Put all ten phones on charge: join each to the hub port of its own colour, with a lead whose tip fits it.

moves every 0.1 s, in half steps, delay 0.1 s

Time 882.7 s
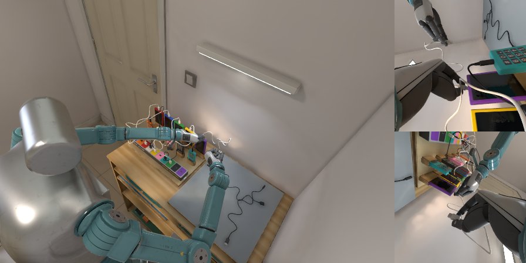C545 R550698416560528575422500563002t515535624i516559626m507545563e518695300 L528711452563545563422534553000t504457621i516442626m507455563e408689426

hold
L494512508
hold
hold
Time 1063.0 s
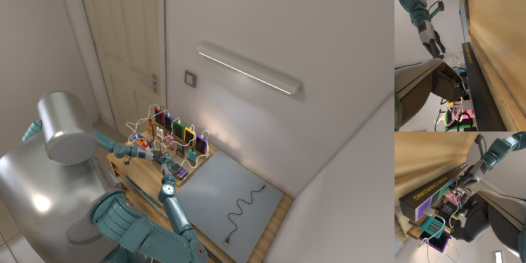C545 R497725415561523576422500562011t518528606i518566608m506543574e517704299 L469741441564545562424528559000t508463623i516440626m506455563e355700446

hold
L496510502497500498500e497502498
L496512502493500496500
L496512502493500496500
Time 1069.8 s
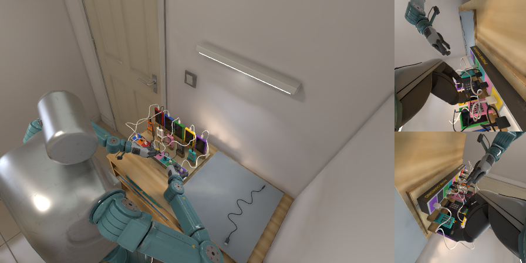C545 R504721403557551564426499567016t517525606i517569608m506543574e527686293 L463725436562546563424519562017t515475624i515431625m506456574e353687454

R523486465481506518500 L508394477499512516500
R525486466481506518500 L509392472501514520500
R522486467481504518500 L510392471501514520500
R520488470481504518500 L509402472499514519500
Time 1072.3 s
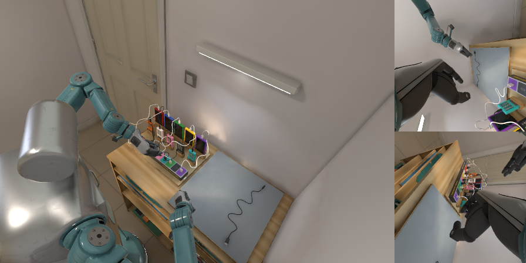C545 R514716357551580533446499584016t517525606i517569608m506543574e511666251 L475682402568561540450500586017t515475624i515431625m506456574e383642458

hold
hold
hold
R503500499502504501500
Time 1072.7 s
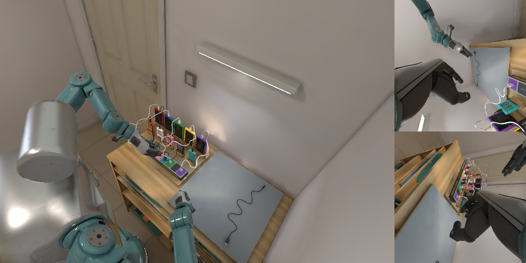C545 R514716357551580533446499584016t517525606i517569608m506543574e511666251 L474682402568561540450500586017t515475624i515431625m506456574e383642458

R505502498503508503500 L499500502
R507504494505514504500 L498500504
R510504491506520507500 L497500507500498500500
R515504489508526508500 L496500509
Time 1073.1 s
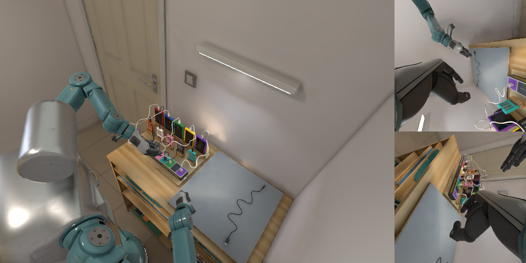C545 R515717356551580531453496588016t517525606i517569608m506543574e510667251 L474682403568561540450500586017t515475624i515431625m506456574e383642458

R520506489510530508500 L496500509500496500500
R521508487511534511500 L496500509
R519508486511536511500 L496500509500498500500
R518506488511534511500 L495500511500498500500
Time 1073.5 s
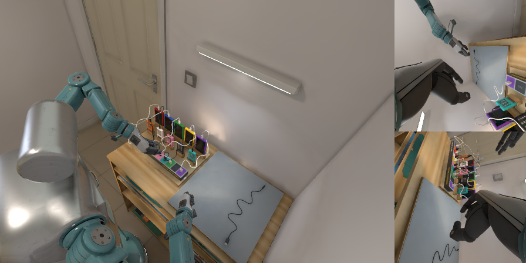C545 R520718353552582525475487596016t517525606i517569608m506543574e508667248 L473682405567561541448500585017t515475624i515431625m506456574e381643458

R520506489512534512500 L497500512500496500500
R521508487511536511500 L497500512
R521506487511536509500 L496500509500498500500
R521506487511534509500 L496500509500498500500
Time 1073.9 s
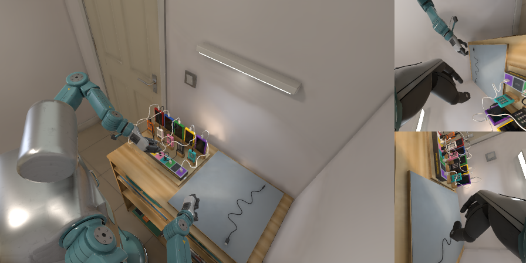C545 R524720350551584518505477597016t517525606i517569608m506543574e507670247 L472682407566561542446500584017t515475624i515431625m506456574e378643459

R521506487511534511500 L496500509500498500500
R521508487511534511500 L497500512500496500500
R521506487511534511500 L495500511
R521508487511536511500 L495500511500498500500
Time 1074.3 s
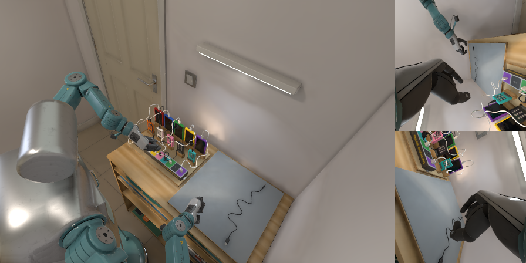C545 R528721347548587513528471592016t517525606i517569608m506543574e507671247 L472682410566562544444501583017t515475624i515431625m506456574e377643459

R521506487511536509500 L496500509500498500500
R521508487511534509500 L498500510500496500500
R521508487511534511500 L495500511
R521506487511534511500 L495500511500498500500
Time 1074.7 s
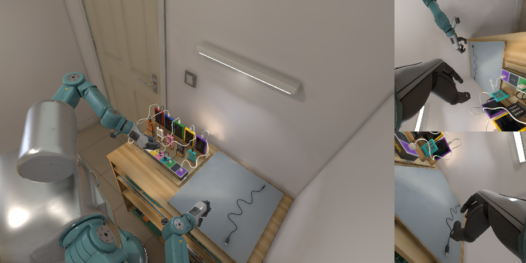C545 R533723344544590508552467579016t517525606i517569608m506543574e506675249 L471682412565562545443501582017t515475624i515431625m506456574e375643459

R521506487511534511500 L495500511500498500500
R521506485511534511500e504510512 L496500509
R521506485511536511500e505510513 L496500509500496500500
R522506488511534509500 L498500510
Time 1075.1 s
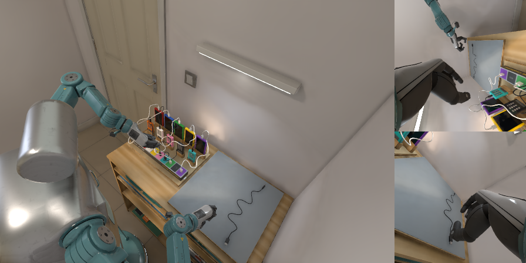C545 R537724341538593505573467560016t517525606i517569608m506543574e507678251 L470682414564561546441501581017t515475624i515431625m506456574e372644459

R522508488511534509500 L498500510500498500500
R521508485511534511500 L495500511500498500500
R521506485511534511500 L495500511500496500500
R521506485509534510500 L495500511
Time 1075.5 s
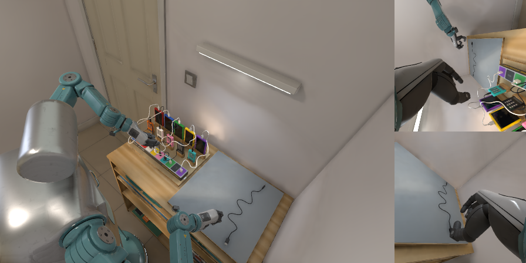C545 R541726338531595504588469536016t517525606i517569608m506543574e507681253 L469682416563561547440501580017t515475624i515431625m506456574e370644459

R521508485509536510500 L496500509500498500500
R521506487511536511500 L496500509500498500500
R521506487511534511500 L495500511
R521506485511534509500 L497500512500496500500
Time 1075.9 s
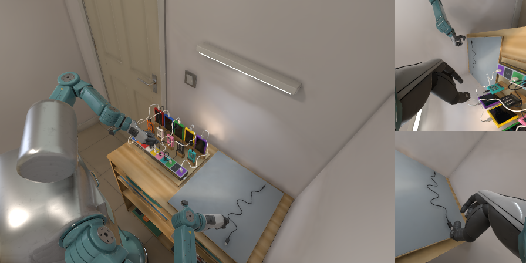C545 R545727335525597504596475510016t517525606i517569608m506543574e508684256 L468682418562561548438501579017t515475624i515431625m506456574e368644459

R521508485511534509500 L497500512
R521508485511534511500e505506515 L496500509
R521506485511534511500 L496500509500498500500
R521506485511534511500 L495500511502496501500
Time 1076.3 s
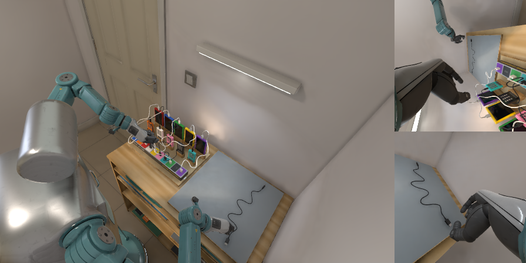C545 R550729332518598507597483483016t517525606i517569608m506543574e508686259 L467682421561561549437501578017t515475624i515431625m506456574e366644459

R521508485511534511500 L497500512
R521508485511534509500 L498500510500498500500
R519510486510534508500 L496500509
R517520485507530509500 L496500509499496502500
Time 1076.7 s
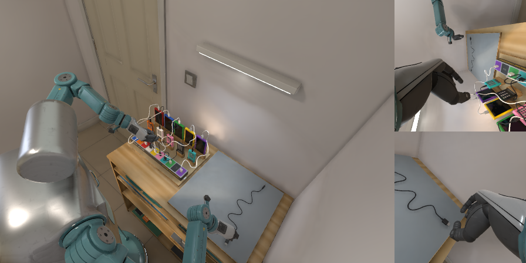C545 R555731329513599512589494455016t517525606i517569608m506543574e508689263 L467682423560561551435500576017t515475624i515431625m506456574e364645459

R514532486508524508500 L497500507
R508548486507516505500 L498500504
R501560487503510503500 L498500504
R497562492e491514501
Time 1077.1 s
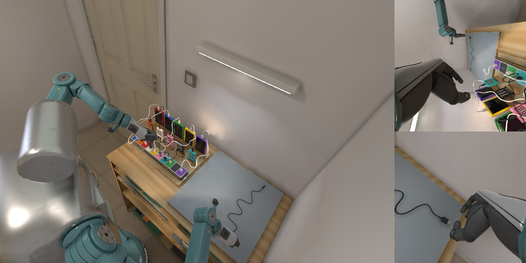C545 R556739326510598514583500444016t517525606i517569608m506543574e507691264 L466682424559562552434500575017t515475624i515431625m506456574e364645459

R496558494500502500500
R498542495
R497528497
R498512499
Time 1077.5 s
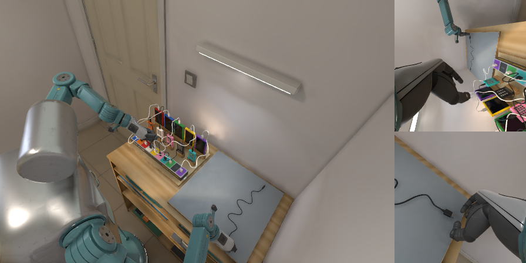C545 R556749325510599514582500443016t517525606i517569608m506543574e505695264 L466682425559562552434500575017t515475624i515431625m506456574e363645459

hold
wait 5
R507504505500496500500
R515508511500492500500
R524512516500490500500
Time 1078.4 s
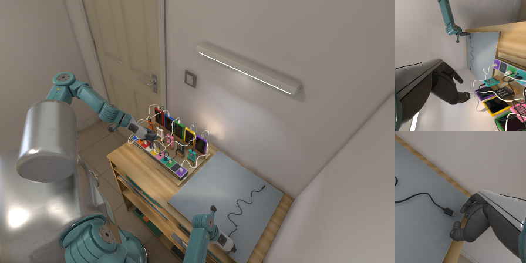C545 R556751325510599514583500444016t517525606i517569608m506543574e505695264 L466682425559562552434500575017t515475624i515431625m506456574e363645459

R526516520501488498500
R521518517501490498500
R511520511500494500500
R505516504
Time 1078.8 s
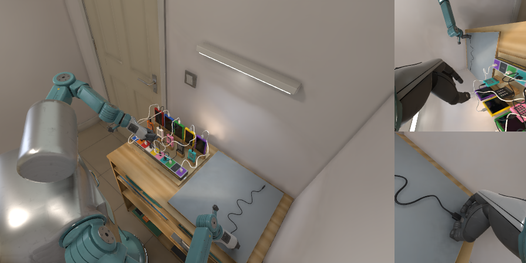C545 R561754329509598515587500450016t517525606i517569608m506543574e506696267 L466682425559562552434500575017t515475624i515431625m506456574e363645459

R501510503
hold
hold
Rt501502501i501497500
R500506500t501504500i501495500
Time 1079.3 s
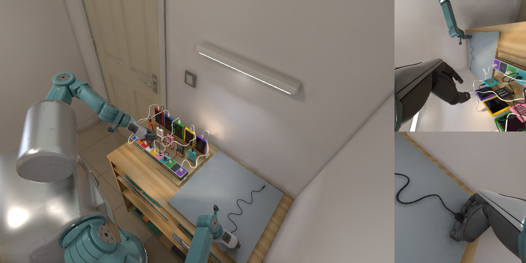C545 R562756330509598515587500451016t517525606i517569608m506543574e505697268 L466682425559562552434500575017t515475624i515431625m506456574e363645459

hold
Ri500495500
Ri500495500
Rt501503501i500495500
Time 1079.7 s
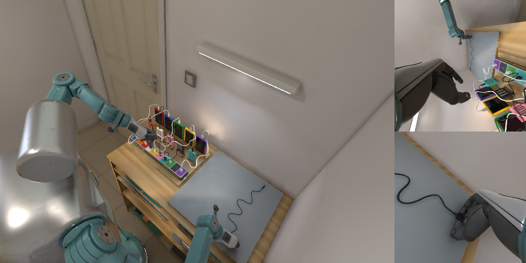C545 R562756330509598515587500451011t517528606i518564608m506543574e505697268 L466682425559562552434500575017t515475624i515431625m506456574e363645459

Rt501503500i501495500
Rt500504500i500495500
Rt500504500i500495500
Rt500503499i500497498m500500499
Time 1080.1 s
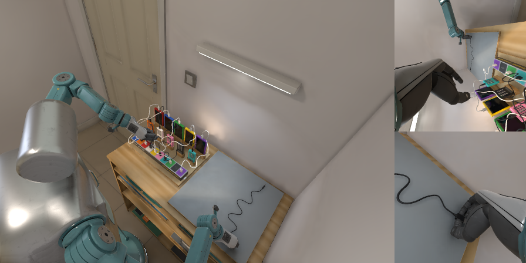C545 R562756330509598515587500451006t517530606i518558608m506543574e505697268 L466682425559562552434500575017t515475624i515431625m506456574e363645459

Rt501511495i502490494m500500497
Rt502518491i504484489
Rt502519489i504481487m500500497
R500502500t502520488i504479486m500500497
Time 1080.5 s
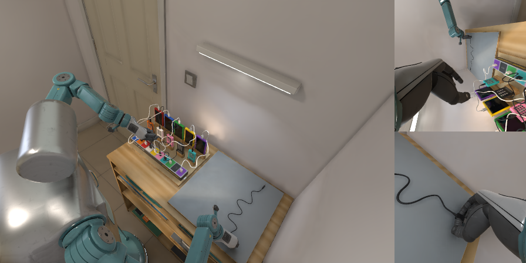C545 R562756330509598515587500451004t518532606i518559608m506543572e505697268 L466682425559562552434500575017t515475624i515431625m506456574e363645459

R500494500m500500497
R501480503i504479486m500500497
R504466506t502518489i504480486m500500497
R505460509t501514492i502483489m500500497
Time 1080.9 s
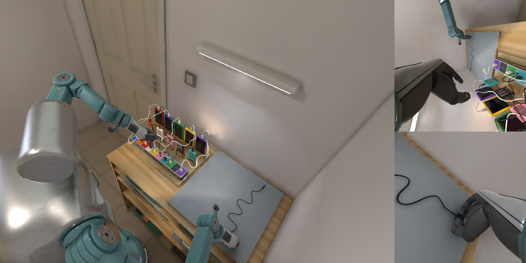C545 R562754330508598515587500451003t518533607i519559609m506544568e506697268 L466682425559562552434500575017t515475624i515431625m506456574e363645459

R507462509t500510494i502487492m500500497
R504476506t500508495i502489493m500500497
R501490503
Rm500501498
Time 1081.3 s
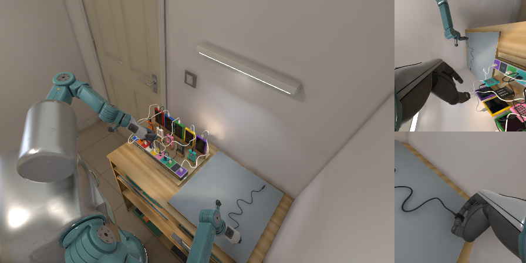C545 R563747332508598515587500451004t518533607i518559609m506544565e507695269 L466682425559562552434500575017t515475624i515431625m506456574e363645459

R500500500
hold
Lt500504501i499495501
Lt500515502i499483502
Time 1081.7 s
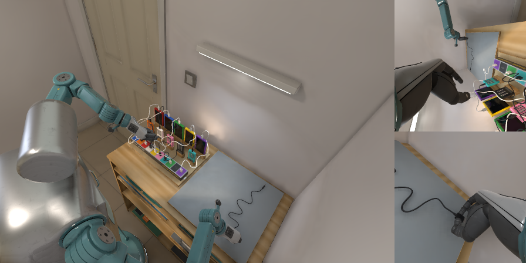C545 R563746332509598515587500451004t518533607i518559609m506545563e507695269 L466682425559562552434500575017t515475624i515430625m506456574e363645459

Lt500527501i500472500
Lt501531498i501473498
Lt501522496i501481496
hold
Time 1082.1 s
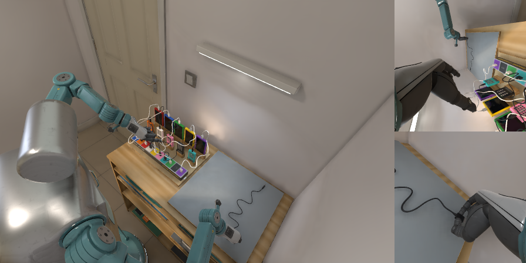C545 R563746332509598515587500451004t518533607i518559609m506545563e507695269 L466682425559562552434500575062t515505625i515400625m506456574e363645459

Li500496499
hold
hold
Lt499499501
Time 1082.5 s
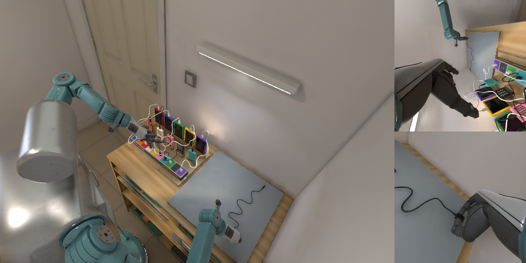C545 R563746332508598515587500451004t518533607i518559609m506545563e507695269 L466682425559562552434500575072t516511623i515394623m506456574e363645459

R499498502501498498500 L501500498t500489502i500505502
R497494501 L501502498501500498500
R495490502503494499500 L502504496t500493500
R494484504504492500500 L502504496t500496500i500506501
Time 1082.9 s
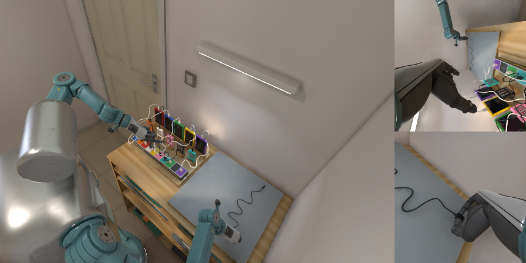C545 R562746332509598516588500452004t518533607i518559609m506545563e507695269 L466683425559561552434500575060t515502625i515398625m506456574e364645459

R491478505504490500500 L503504493501502498500t500496500i500505500
R488474508507488499500e504480480 L504506491502502496500t500495499i500504500
R485470509507486499500 L504508491502502496500t500495497i500503499
R484466508507482499500 L505510489502502496500t500495494i500505500
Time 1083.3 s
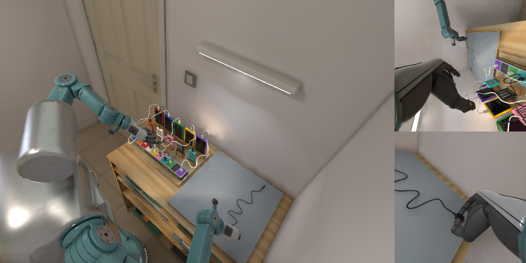C545 R560740334508597521592501461004t518533607i518559609m506545563e508691264 L467684423561560552435501576050t515496623i515405625m506456574e365647459

R480462511507480499500 L507512488502502496500t500496493i500505499
R479458513508478497500 L507512488503502497500t500497495i500506496
R478456517508476497500 L507512488504504495500t500494491i500506493
R475452518507472499500 L509516484504504495500t500494491i500505492
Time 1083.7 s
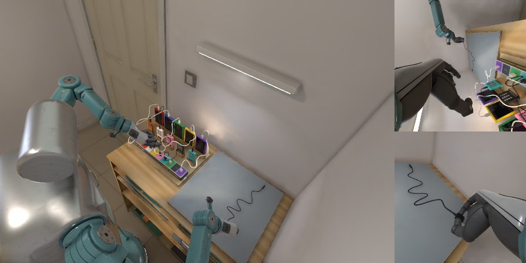C545 R556732336507596527597500474004t518533607i518559609m506545563e508687260 L468686421563557552436501577042t516491617i516413623m506456574e367648460

R473448519505468498500 L510518482502504494500t500495492i499504492
R472444521505468498500 L510518482503504493500t501495495i500504492e517516501
R468444524503466497500 L509518480505504493500i500504493
R468444525502464496500 L509518480505504493500t500496499i501504494
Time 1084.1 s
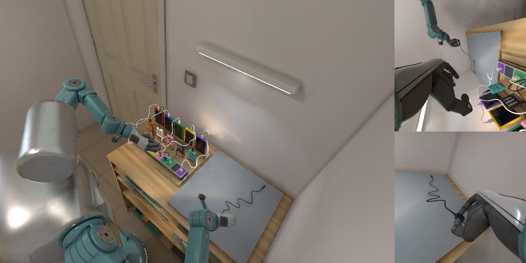C545 R550721341502595532600499496004t518533607i518559609m506545563e508681255 L471689417567553552438502579031t516483607i515419612m506456574e371652460

R469444526502464496500 L510520480503504493500t500495500i501504497
R469446526499464497500 L510518480503504493500i501504499
R467448527497464497500 L510518480504504495500i500505500
R467448527495464496500 L510518480505504493500t500498500i500505500
